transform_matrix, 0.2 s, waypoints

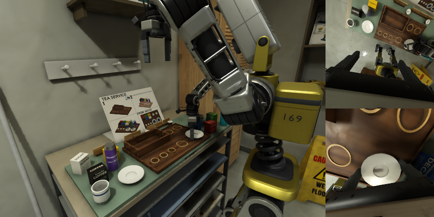R 372 -121 46, -1 0 -100, 45 -89 0, 105. L 357 189 488, 0 0 -100, 0 -100 0, 110. Base. Camera -40 684 501, 58 -75 -31, -80 -60 -4
right matrix: 0.891 0.455 -0.014 0.372 0.455 -0.891 -0.002 -0.121 -0.013 -0.005 -1.000 0.046; gripper: 0.105
left matrix: 1.000 0.001 0.000 0.357 0.001 -1.000 -0.001 0.189 0.000 0.001 -1.000 0.488; gripper: 0.110
base: 0.000 0.000 0.000

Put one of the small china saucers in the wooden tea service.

right matrix: 0.891 0.455 -0.013 0.372 0.455 -0.891 -0.002 -0.121 -0.012 -0.004 -1.000 0.045; gripper: 0.099
left matrix: 1.000 0.002 0.000 0.356 0.002 -1.000 -0.001 0.189 0.000 0.001 -1.000 0.488
